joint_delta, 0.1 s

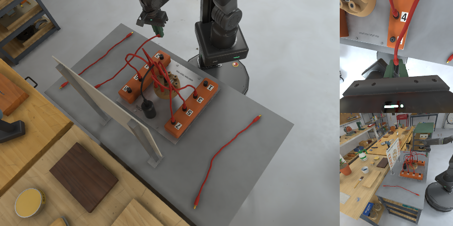R joints 67 14 90 5 81 -34, 164 -362 170, 5 12 -99, -56 -82 -12, 13. Torso joints 342. Base. Camera 970 -370 981, -43 -2 -90, 17 98 -10

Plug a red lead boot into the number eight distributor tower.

R445435545572411495488
